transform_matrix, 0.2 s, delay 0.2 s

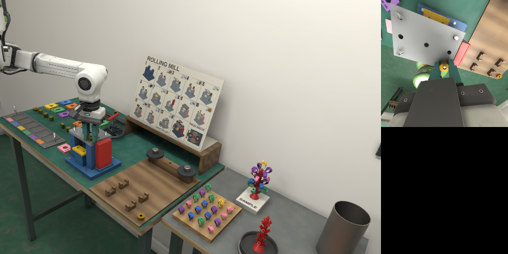R 641 50 156, 0 2 -100, 60 -80 -2, 22. Base. Camera 179 -851 741, 66 59 -46, 71 -70 12
matrix: 0.797 0.604 0.003 0.641 0.604 -0.797 0.024 0.050 0.017 -0.017 -1.000 0.156; gripper: 0.022
base: 0.000 0.000 0.000

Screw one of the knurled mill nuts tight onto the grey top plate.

matrix: 0.965 -0.262 -0.005 0.642 -0.261 -0.965 0.027 0.050 -0.012 -0.024 -1.000 0.156; gripper: 0.000
